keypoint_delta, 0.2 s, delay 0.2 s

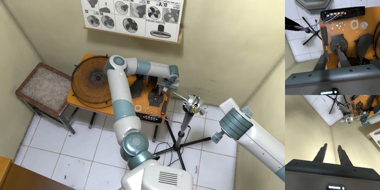R 332 907 362, 35 82 45, -55 -21 81, 46. L 94 1516 748, -14 99 -1, -96 -13 23, 42. Base. Camera 2259, -3 90 44, 100 3 0

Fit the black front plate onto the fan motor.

R499500500501500500501500500 L433522508531510496533494503 B500500500
